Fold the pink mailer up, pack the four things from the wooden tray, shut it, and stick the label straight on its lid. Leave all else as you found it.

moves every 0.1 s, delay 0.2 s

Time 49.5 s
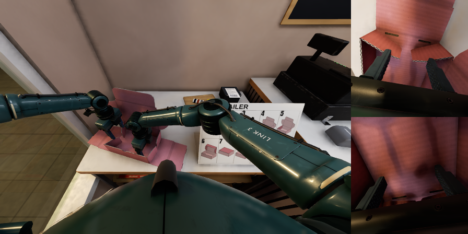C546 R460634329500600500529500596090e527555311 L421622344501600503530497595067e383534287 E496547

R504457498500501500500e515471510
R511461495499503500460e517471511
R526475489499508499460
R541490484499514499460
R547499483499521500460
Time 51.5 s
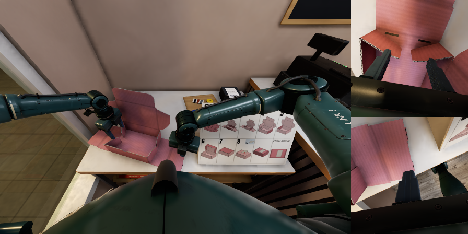C546 R507619311500600501596500471000e577542315 L421622344501600503530497595067e383535287 E496547

R500503501499500499500
R504513499499500498500
R508524497499500496500
R510530496499500496500
R510531496498500496500
R506529497
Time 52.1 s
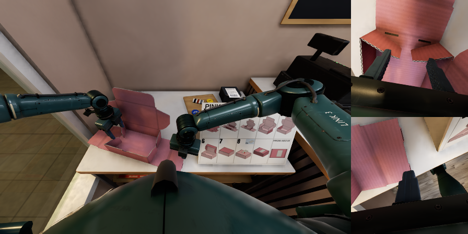C546 R509626310504600500596496471000e577546314 L421622344501600503530497595067e383534287 E496547

R502525500
R500519501
R498513501e495504500
R493506503
R489501505
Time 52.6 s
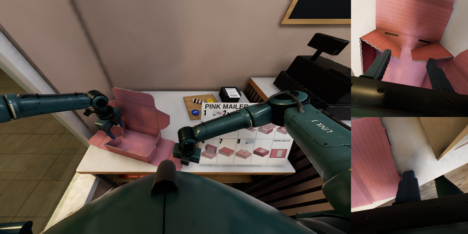C546 R512639308506600498596493471000e575553313 L421622344501600503530497595067e383534287 E496547

R489496505
R493490504500500500500
R494484504
R493480504
R489479505
